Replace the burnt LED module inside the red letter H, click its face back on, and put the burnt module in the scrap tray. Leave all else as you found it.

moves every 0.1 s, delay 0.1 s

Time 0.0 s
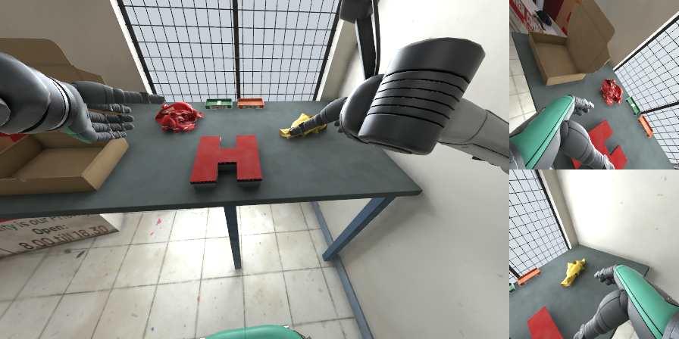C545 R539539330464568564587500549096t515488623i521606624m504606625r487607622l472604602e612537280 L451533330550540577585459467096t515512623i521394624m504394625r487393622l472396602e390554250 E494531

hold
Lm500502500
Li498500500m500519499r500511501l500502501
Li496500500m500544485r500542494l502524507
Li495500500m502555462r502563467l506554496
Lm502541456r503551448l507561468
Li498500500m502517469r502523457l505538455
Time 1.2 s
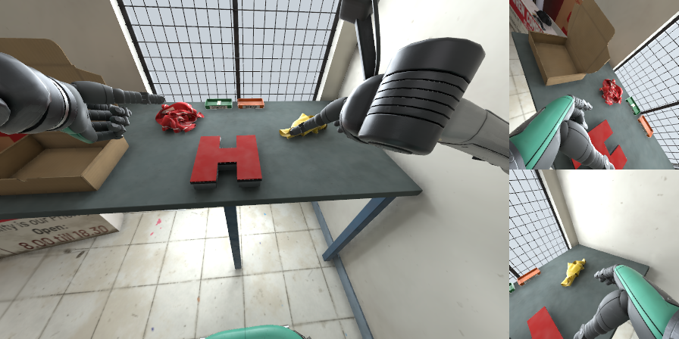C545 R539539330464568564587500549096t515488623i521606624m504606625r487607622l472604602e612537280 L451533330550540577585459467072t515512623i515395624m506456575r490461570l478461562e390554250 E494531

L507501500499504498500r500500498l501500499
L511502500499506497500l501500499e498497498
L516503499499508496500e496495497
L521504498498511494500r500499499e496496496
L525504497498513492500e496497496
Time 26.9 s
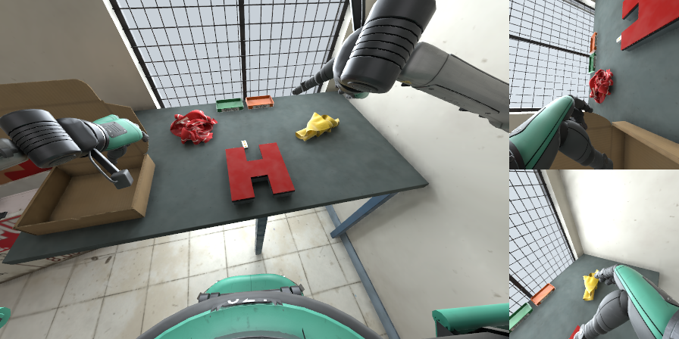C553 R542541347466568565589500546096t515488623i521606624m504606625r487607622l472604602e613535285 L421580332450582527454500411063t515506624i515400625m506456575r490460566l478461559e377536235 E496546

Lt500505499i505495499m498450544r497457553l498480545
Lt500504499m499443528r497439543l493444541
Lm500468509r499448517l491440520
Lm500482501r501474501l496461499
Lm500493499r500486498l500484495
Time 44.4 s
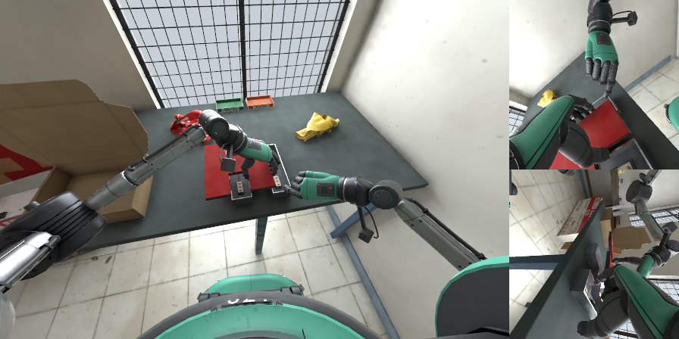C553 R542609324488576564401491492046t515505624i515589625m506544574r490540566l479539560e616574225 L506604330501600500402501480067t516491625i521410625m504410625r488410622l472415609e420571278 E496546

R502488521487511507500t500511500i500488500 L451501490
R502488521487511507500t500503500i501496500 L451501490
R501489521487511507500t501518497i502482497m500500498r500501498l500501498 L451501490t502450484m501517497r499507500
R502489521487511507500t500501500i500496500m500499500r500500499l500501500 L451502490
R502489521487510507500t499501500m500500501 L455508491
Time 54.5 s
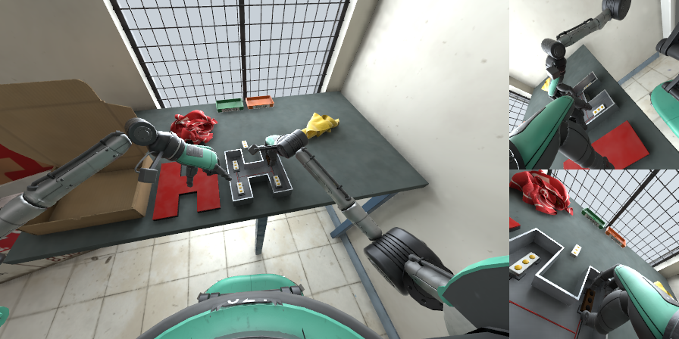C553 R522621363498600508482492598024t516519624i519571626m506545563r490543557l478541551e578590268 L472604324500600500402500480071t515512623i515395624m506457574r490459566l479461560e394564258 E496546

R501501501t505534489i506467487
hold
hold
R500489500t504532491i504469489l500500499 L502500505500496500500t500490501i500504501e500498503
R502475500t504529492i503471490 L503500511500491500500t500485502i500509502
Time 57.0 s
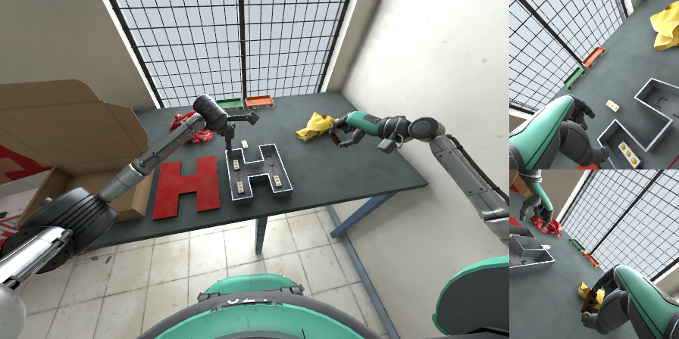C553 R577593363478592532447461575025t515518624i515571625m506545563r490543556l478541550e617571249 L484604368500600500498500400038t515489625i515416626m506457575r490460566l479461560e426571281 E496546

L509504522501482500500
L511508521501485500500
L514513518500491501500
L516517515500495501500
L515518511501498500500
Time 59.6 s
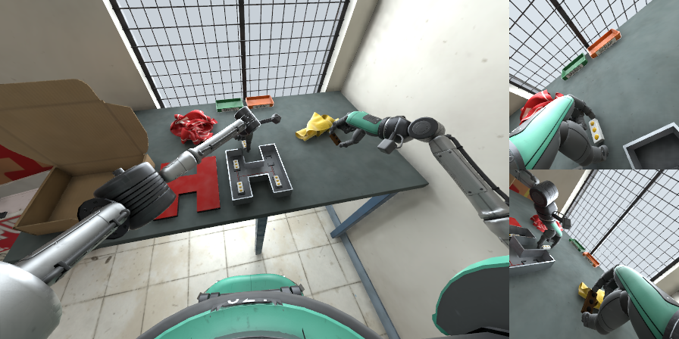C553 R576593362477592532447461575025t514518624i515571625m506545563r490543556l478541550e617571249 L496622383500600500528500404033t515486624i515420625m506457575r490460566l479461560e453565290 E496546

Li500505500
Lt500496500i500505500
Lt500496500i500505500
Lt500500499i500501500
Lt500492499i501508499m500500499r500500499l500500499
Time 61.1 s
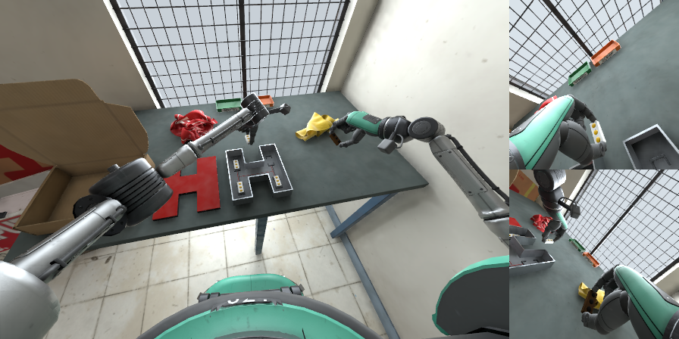C553 R577593363478592532447461575025t514518624i515571625m506545563r490543556l478541550e617571249 L502609379495600501528503404024t515481624i515428625m506457566r490459559l478460553e452563291 E496546

L542500466501502511500e521484506
L539501469501501510500m500499498r500499498e525482505
L528502477501501508500e523485503
L518502485500501505500e516492500
L508502493
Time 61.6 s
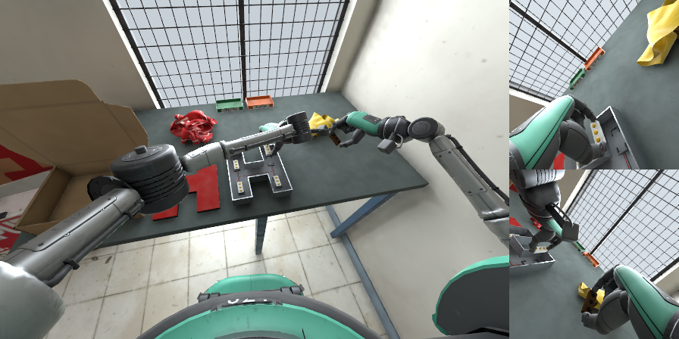C553 R576594363477592532447461575025t514518624i515571625m506545563r490543556l478541550e617571249 L520609364477597505524510403024t515481624i516428625m506456564r490458556l478459551e462556294 E496546

hold
hold
L500500500
L500501500
L501507500
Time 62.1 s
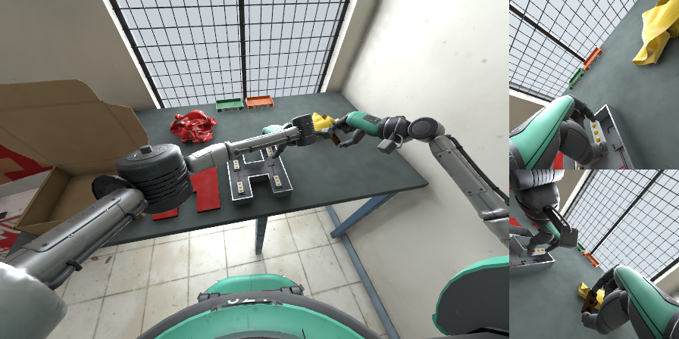C553 R576594363478592532447461575025t514518624i515571625m506545563r490543556l478541550e617571249 L521610363477597504523509403024t515481624i516428625m506456563r490458556l478459551e465555293 E496546

L501515500
L501519500
L501518500
L501513500
L500507500
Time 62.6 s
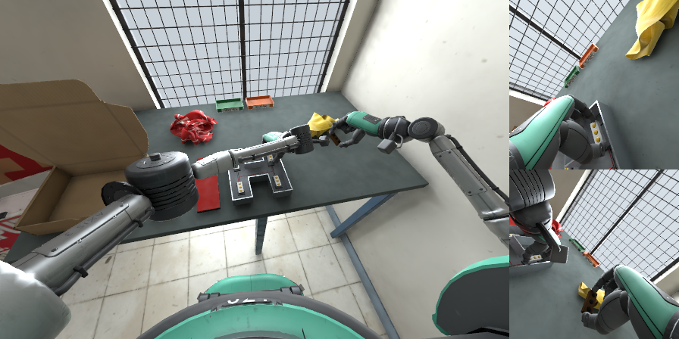C553 R576594363478592532447461575025t514518624i515571625m506545563r490543556l478541550e617571249 L522618363477597504523509403024t515481624i516428625m506456563r490458556l478459551e467558291 E496546

L500503499
L500502498
L500501498499501500500
L500501499497501500500
L500501500495500499500
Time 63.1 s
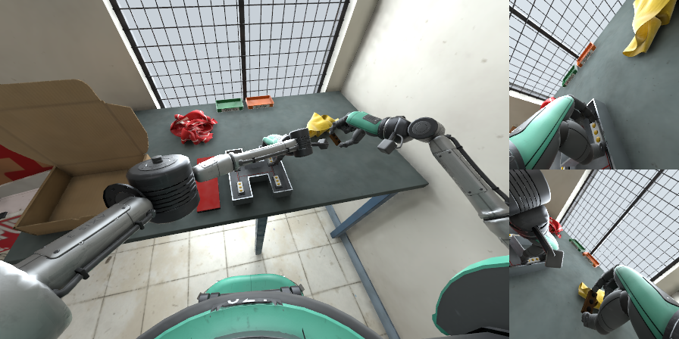C553 R576594363478592532447461575025t514518624i515571625m506545563r490543556l478541550e617571249 L522620362477597503523508403024t515481624i516428625m506456563r490458556l478459551e467559291 E496546

L501501501493500499500
L502501501495501499500
L502500500498501499500
L501499500500501497500e494498503
L501499500501501494500e486499505
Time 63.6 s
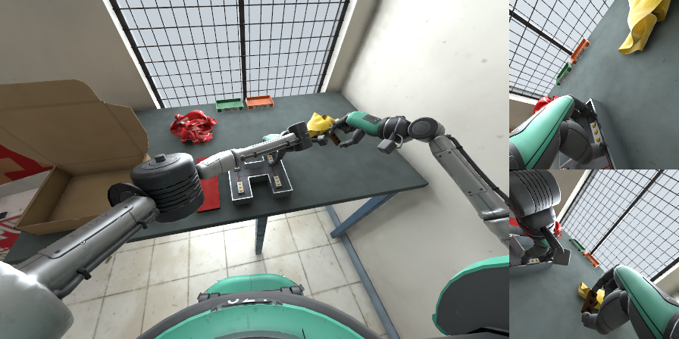C553 R576594363478592532447461575025t514518624i515571625m506545563r490543556l478541550e617571249 L523621362479598495522500402024t515481624i516428625m506456563r490458556l478459551e470558291 E496546

L499500500502500490500e477500506
L497501499502500488500
L497500499502500489500
L497501499502500490500
hold
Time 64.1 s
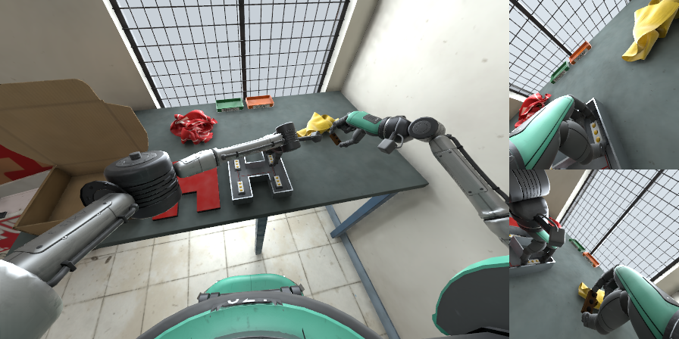C553 R577593362478592532447461575025t514518624i515571625m506545563r490543556l478541550e617571249 L523621362497600499521500402024t515481624i516428625m506456563r490458556l478459551e458559293 E496546

hold
L500501500500500500500
hold
hold
Lt502489498i501511498
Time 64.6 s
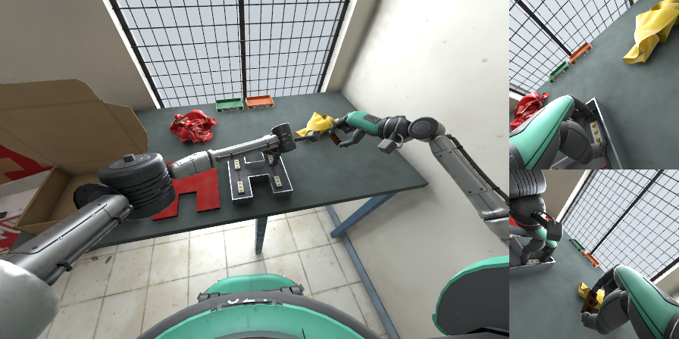C553 R576593363478592532447461575025t514518624i515571625m506545563r490543556l478541550e617571249 L522621362500600500521500402024t515481624i516428625m506456563r490458556l478459551e455560293 E496546

L500500500t499500500i500501500
Lt500501500i500499500
Lt500501500i500499500
Lt500502500i500498500
L500499500t500502500i500498500
L500495500t500505500i500494500m500501504r500500503l500501502
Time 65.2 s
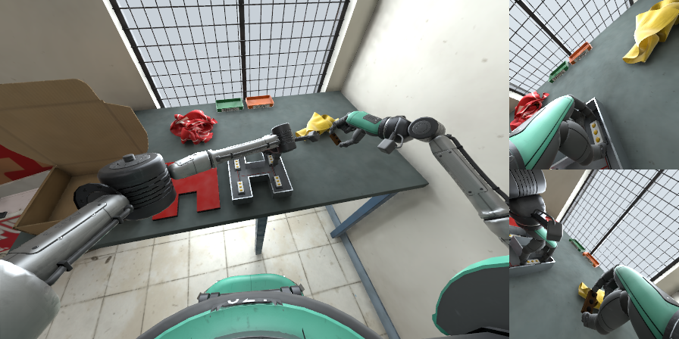C553 R576593362477592532447461575025t514518624i515571625m506545563r490543556l478541550e617571249 L522621362500600500521500402029t515484624i515425626m506456563r490458556l478459551e455560293 E496546

L500491500t500503500i500496500m500501507r500501504l501502505
L499490500t500501500m500501507r500502507
L499491500t500495500i500504500m500500507r500501507l501501506
L499495498500502500500t500494500i500505500
L498498497500503500500t500495500i500505500r500500503
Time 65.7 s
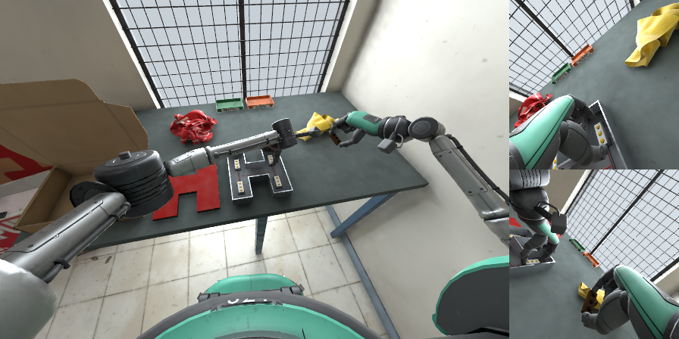C553 R576593363478592532447461575025t514518624i515571625m506545563r490543556l478541550e617571249 L522617362500600500521500402030t515484624i515423626m506457573r490460564l479461558e454559293 E496546

Lt500496500i500506500
L498500499t500496500i500506500
Li500506500
Lt500496500i500506500
Lt500496500i500506500
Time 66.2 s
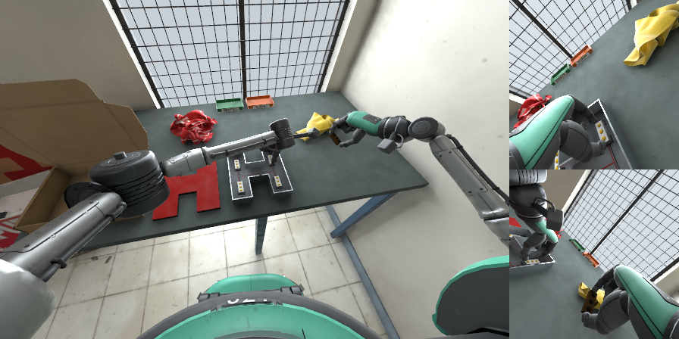C553 R576593362478592532447461575025t514518624i515571625m506545563r490543556l478541550e617571249 L521617361500600500519500402019t515478624i516431626m506457574r490460566l479461559e452559293 E496546

Lt500496500i500506500
Lt500496500i500506500
L500500500t500496500i500506500
L500503500t500495500i501507500
L500507500t500495500i501507500
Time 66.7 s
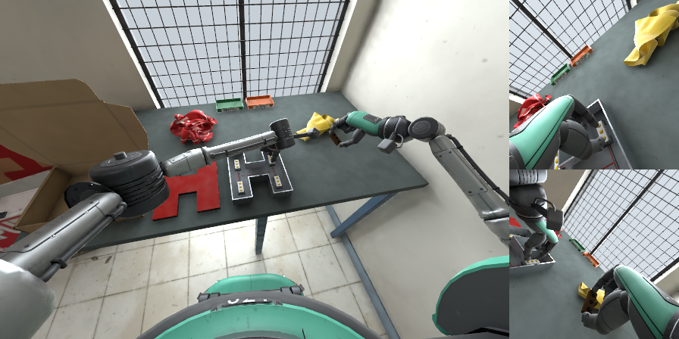C553 R576593362478592532447461575025t514518624i515571625m506545563r490543556l478541550e617571249 L521617361500600500519500402009t515472624i516440626m506457574r490460566l479461559e452559293 E496546

L500508500t500495500i501507500
L500507500t499495500i500506499
L500510499t499495500
L500513499t500495500
L498516500499500501500t501495500
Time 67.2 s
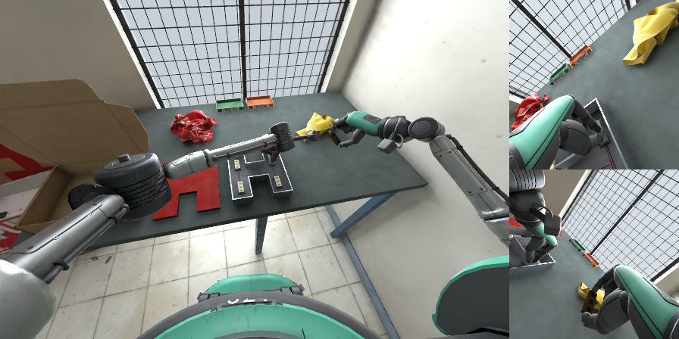C552 R577593363478592532447461575025t514518624i515571625m506545563r490543556l478541550e617571250 L522619362501600501518501402000t514465624i517450625m506457574r490460566l479461559e453560293 E496546

L498518500t502495500
L497519500t502495500
Lt502495500
Lt502498499i500503499
Lt503490497i502512496m500500498r500500498l500500498
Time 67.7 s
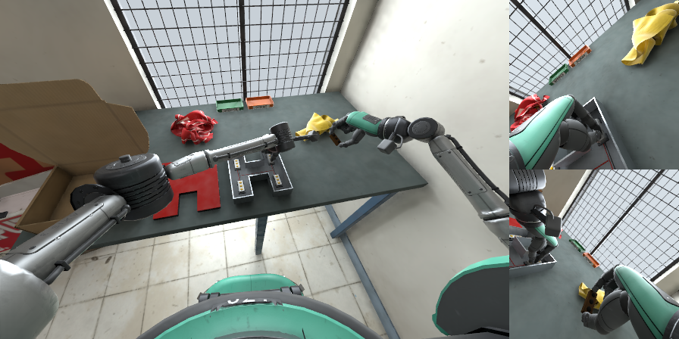C552 R577593363478592532447461575025t514518624i515571625m506545563r490543556l478541550e617571250 L522619363501600501518501402000t513460624i517449626m506457574r490460566l479461559e454560294 E496546

Lt504483493i504520492m500500497r500500497
Lt504481493i504520491m500500497r500500497l501500497
Lt504487496i502513495m500500497r500500497
L497520499t505487496m500500497r500500497l501499497
L496522499t505489496i502511495m500500497r500500497
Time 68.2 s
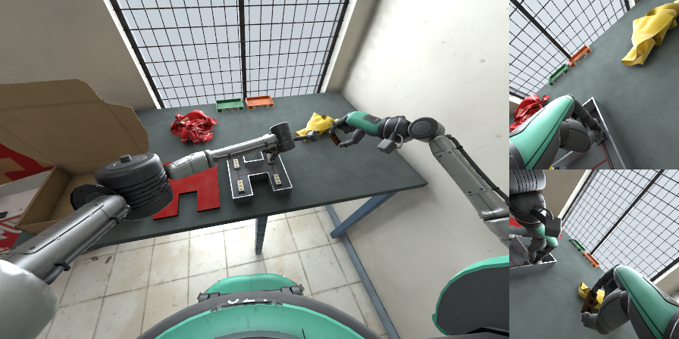C552 R576593363478592532447461575025t514518624i515571625m506545563r490543556l478541550e617571250 L522619363501600501518501402000t511458623i517452625m506457570r490460562l479461556e454560294 E496546

L497523499t505490497m500500497r500499498
Lt506482493i504519491m500500497r500499498l500499498
Lt506482493i504521490m500500497r500499498
Lr499499498l500499498
Lm500499498r499499498
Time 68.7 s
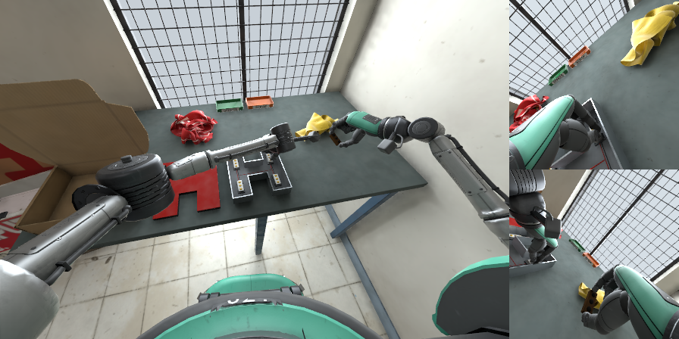C552 R576593363478592532447461575025t514518624i515571625m506545563r490543556l478541550e617571250 L523619363501600502518502402000t511456622i517451625m506456565r491459559l479459553e454561294 E496546

Lm500499498l500499498
Lr500499498
L494523499
L494525499r500499499
L494526499
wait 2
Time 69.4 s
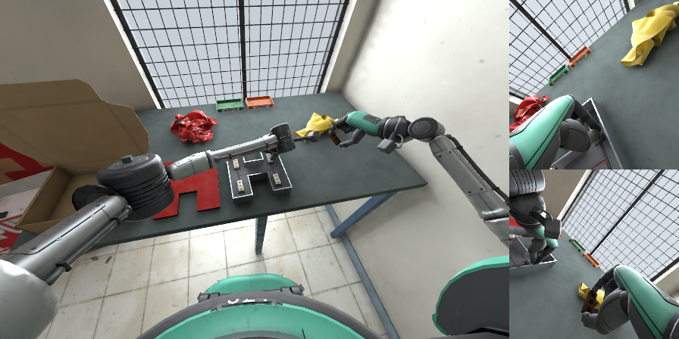C552 R576593363478592532447461575025t514518624i515571625m506545563r490543556l478541550e617571251 L523619363501600502518502402000t511456622i517451625m506455563r490457556l478458551e454561294 E496546

L495520499e500502499
L496514500
L497508500
L498501500
L498497500
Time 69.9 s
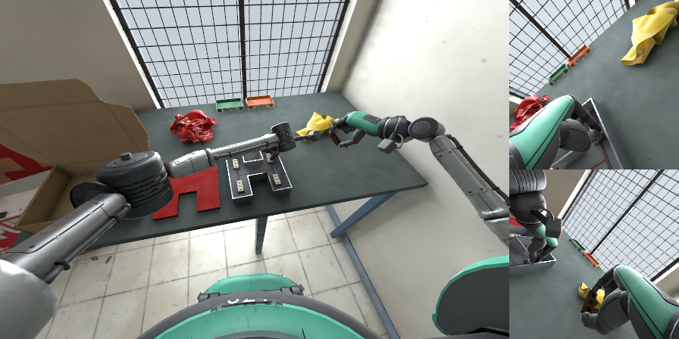C553 R576593363477592532447461575025t514518624i515571625m506545563r490543556l478541550e617571249 L523619362500600500518500402000t511457623i517451625m506455563r490457556l478458551e454559293 E496546

L497493502500499500500
L495493503500498500500
L493497503500497500500
L495500502
L498501501
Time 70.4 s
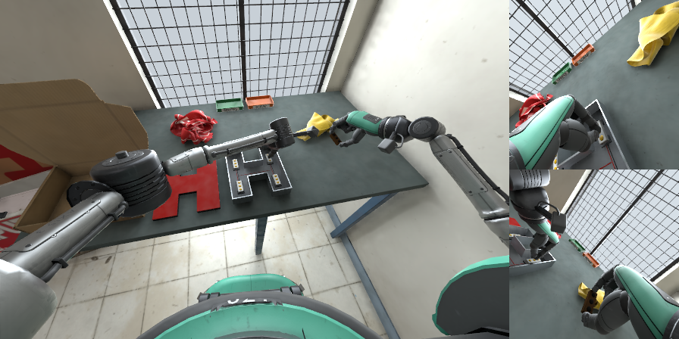C553 R576593363478592532447461575025t514518624i515571625m506545563r490543556l478541550e617571249 L520617363500600500521500402000t510457623i517451625m506455563r490457556l478458551e453559293 E496546

hold
hold
L499505500t506489497i502512495m500499498r500499498l499499499
L499509500t505499500i501503499m500499497
L500510500t504500500i500501500m500500501r500500501l500500501
L500511500t504496498i500505498m500501504r500501503l501502503
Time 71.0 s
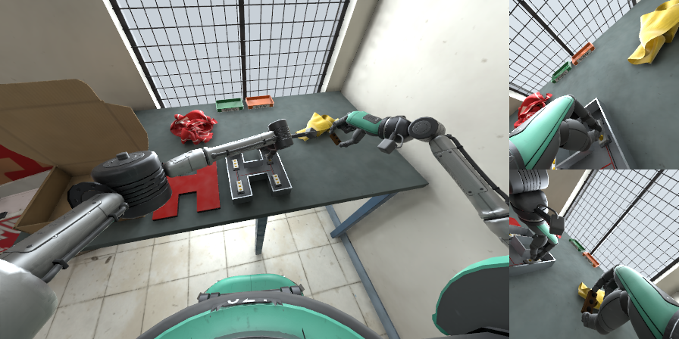C553 R576593363478592532447461575025t514518624i515571625m506545563r490543556l478541550e617571249 L520619363500600500521500402000t511458623i519451625m506455561r490457555l477457550e453559293 E496546

L499514500t505487495i501513494r500501504
L499517500499499500500t506484494i503517492r500500501l501501501
L499518499t506481493i503518491m500500499
Lr500499498l500499499
L497517499i504518491
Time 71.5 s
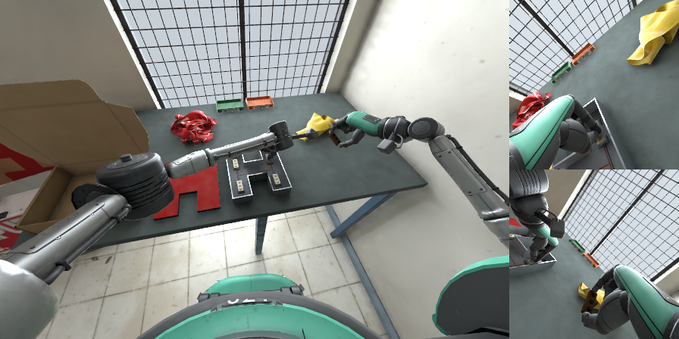C552 R576593363478592532447461575025t514518624i515571625m506545563r490543556l478541550e617571250 L521620365501600501522501402000t509458622i517453624m506456565r490458558l478459552e454560294 E496546

Lm500499499l500499499
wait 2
L498508500
L499497500i503517492
L498482499t507495499i501504498m500501502r500501502l501501501e494491505
L495469496t506520503i498478503m500501506r500502505l501501503e487487506
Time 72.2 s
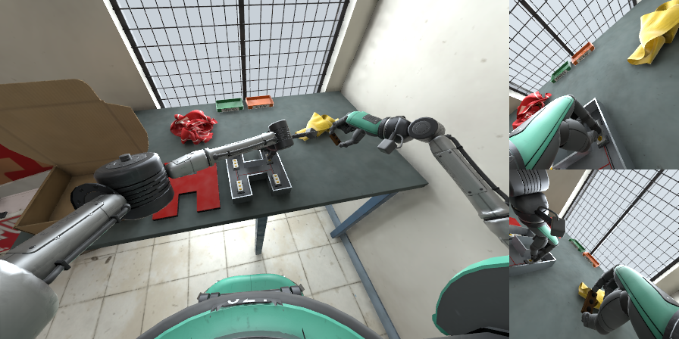C553 R576593362477592532447461575025t514518624i515571625m506545563r490543556l478541550e617571249 L520619363500600500522500403000t509456622i517453624m506455563r490457556l478458551e454560293 E496546

L480472485t505537502i497460501m500502508r500501506l500502504e470493502
L466481475t504536501i498466501m500501508r500501504l501502507e455500497
L460488471i499477498m500500505l500501505e451502492
L462492473r500500502l500501504e455501490
L471494479m500500501r500500502
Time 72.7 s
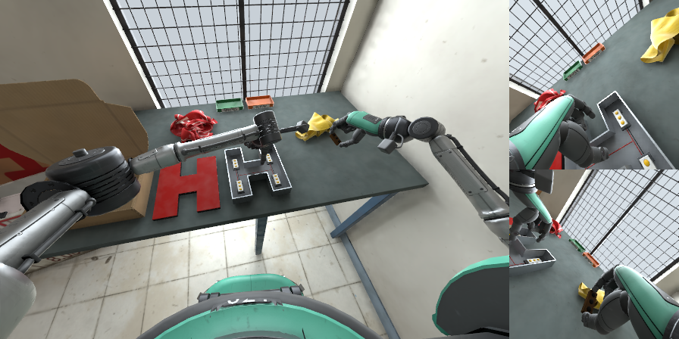C553 R576593363477592532447461575025t514518624i515571625m506545563r490543556l478541550e617571249 L508607355500600501522501402042t515493625i515415626m506457573r490459562l479461558e436557293 E496546

L481496485
L491497493r500500502
L497500498
Lr500501501
hold
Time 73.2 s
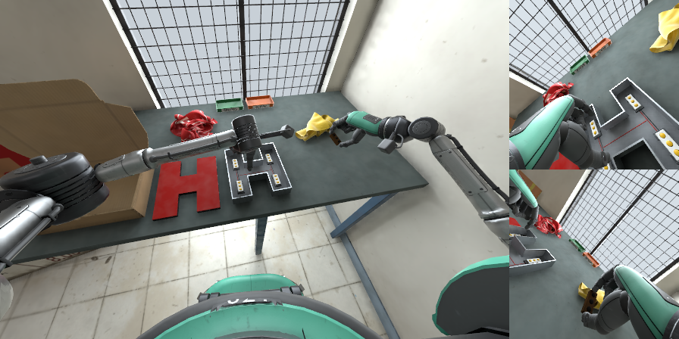C553 R576593363477592532447461575025t514518624i515571625m506545563r490543556l478541550e617571249 L499605348500600500522500402047t515496624i515411625m506457574r490459565l478461560e425557290 E496546

hold
Lt500502500i501497500m500500504
Lt500507501i504492501m499497522
Lt500512500i506487500m498475542
Lt500513499i506488499m500451543
Lt500509498i505492499m501443527
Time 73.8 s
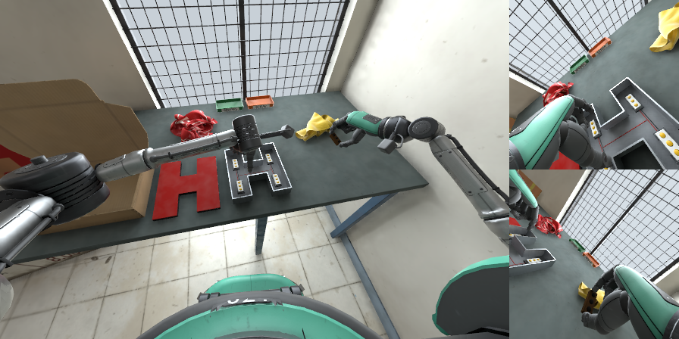C553 R576593363478592532447461575025t514518624i515571625m506545563r490543556l478541550e617571249 L499605348500600500522500402061t515503625i519402626m505452599r490460566l478461560e425557290 E496546

Lm502464508
Lm501481501
hold
Lm500496500
hold
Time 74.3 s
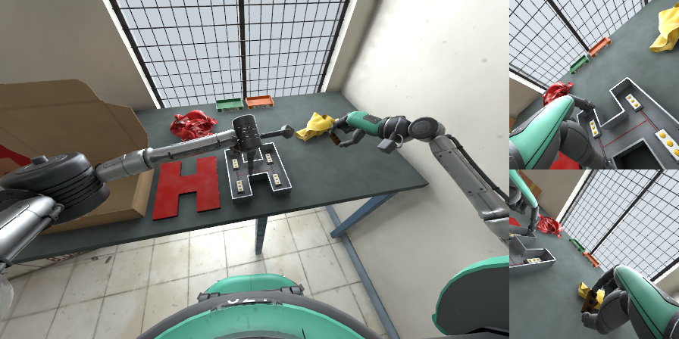C553 R576593363478592532447461575025t514518624i515571625m506545563r490543556l478541550e617571249 L499605348500600500522500402096t515512623i523396625m506394626r490460566l478461560e425557290 E496546

hold
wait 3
L490501496t500497501i500501500m500502500
L479502493i500502500m500504500
L467502490500501500500t500497501
L459502488e462495481
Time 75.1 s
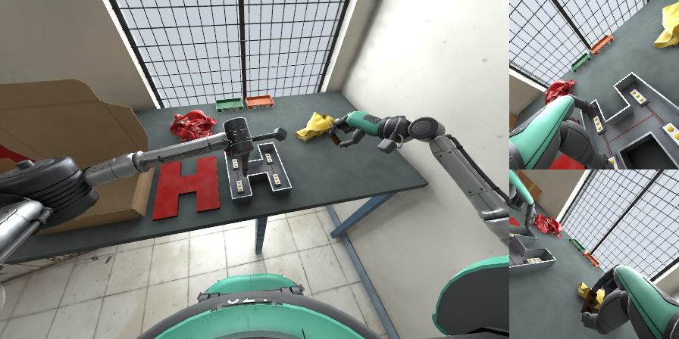C553 R576593363477592532447461575025t514518624i515571625m506545563r490543556l478541550e617571249 L493605346500600500522500402096t515510624i523401626m506396625r490460566l478461560e421558288 E496546

L455503486e460493477
L454504486500501500500e461493473
L454504486e462492469
L455504486e465490468
L458505488e470489470
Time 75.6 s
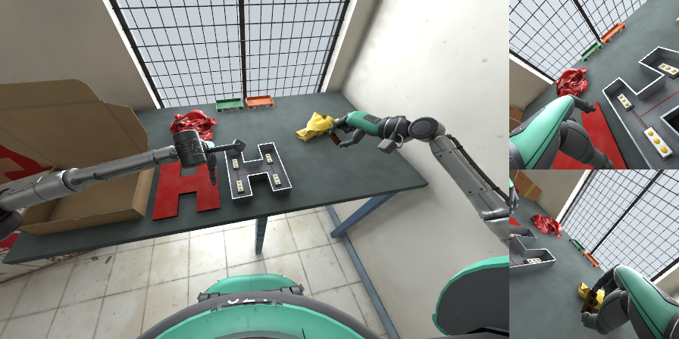C553 R577593363477592532447461575025t514518624i515571625m506545563r490543556l478541550e617571249 L468607339500600501520500402094t515509624i523402627m506397625r490460566l478461560e400554274 E496546

L463508489
L469511492
L474514494
L480514496
L485512497
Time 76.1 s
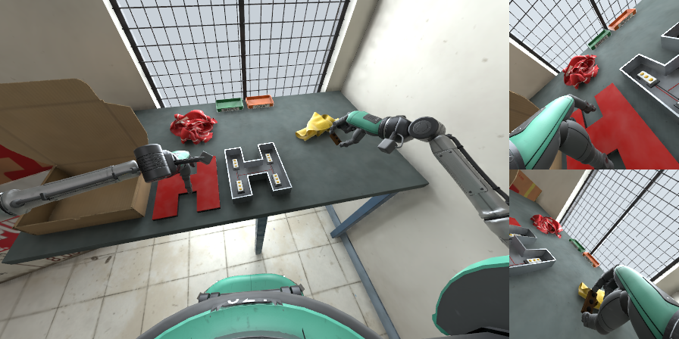C553 R576593362477592532447461575025t514518624i515571625m506545563r490543556l478541550e617571249 L451613334500600500520500402094t515509624i523402627m506397625r490460566l478461560e388550260 E496546

L492507498
Rt502521496
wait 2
L500506501
L499511501t500498500i501496499m500502500
L499513500t500496501i501495499
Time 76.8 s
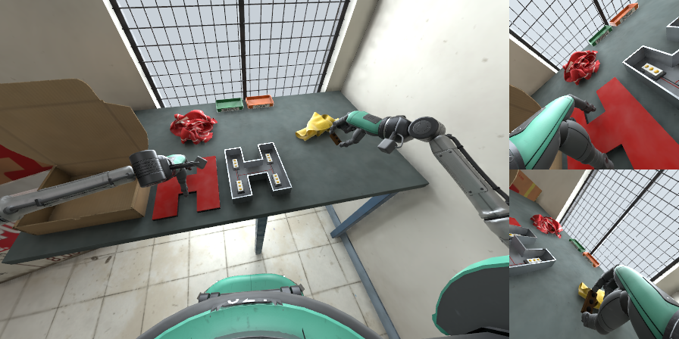C553 R576593362478592532447461575025t515517624i515571625m506545563r490543556l478541550e617571249 L448616333500600500520500402094t515509624i523402627m506397625r490460566l478461560e386550257 E496546

L500512500t500489502i500499500m500505500r500500498l501499498
L500510500t500499500i500499499m500501500r500500501l501500500
L501509499t500494501i500501500m500503500r499500500l500500499
Lt500506499i500499499m500499500r500500501l500500501
L500502500
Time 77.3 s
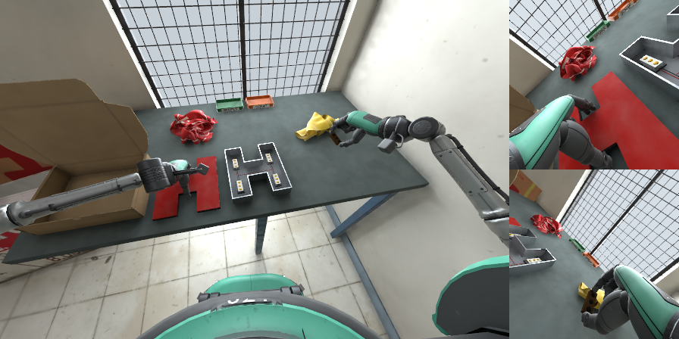C553 R576593362478592532447461575025t515517624i515571625m506545563r490543556l478541550e617571249 L447623333500600500520500402087t515502625i523400626m506401625r490460566l479461559e387552257 E496546

Lt500506499m501498501
Lt500503499m501498500
Lt500500499i500503500m501503500
Lt500496500i500505500m500505500
L500500500t500495500i500505500m500506500
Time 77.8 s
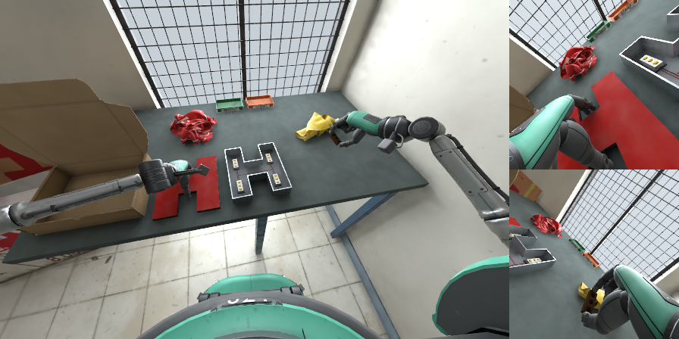C553 R576593362478592532447461575025t515517624i515571625m506545563r490543556l478541550e617571249 L447623334500600501520501402091t515507624i523402625m506401625r490460566l479461560e387552257 E496546

Lt500494500i500505500
Lt500495500i500505500m500506500
Lt500495500i500505500m500506500
Lt500494500i500505500
Lt500494500i501500500m500505501
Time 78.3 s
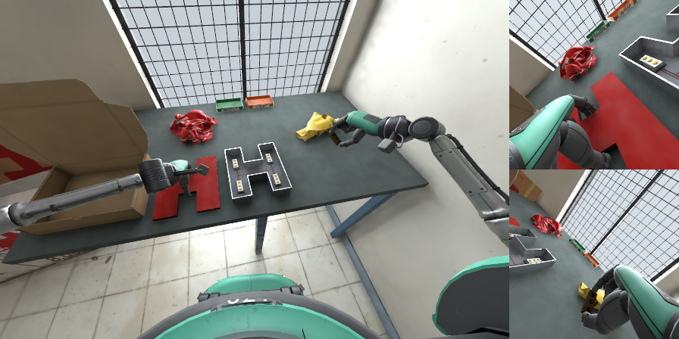C553 R576593362477592532447461575025t515517624i515571625m506545563r490543556l478541550e617571249 L448623333500600500520500402075t515499624i523409625m506408625r490460566l479461560e387552257 E496546

Lt500494500i500499500m500505501
Lt500499500m500505500
Lt500495500i500503500m500502500
Lt500485500i500508500m500507499r500500498l500500498
Lt501474498i499513500m500512499r500500497
Lt501472497i499514500m500514498l501500497
Lt502472497i499515500m500515499r500500497
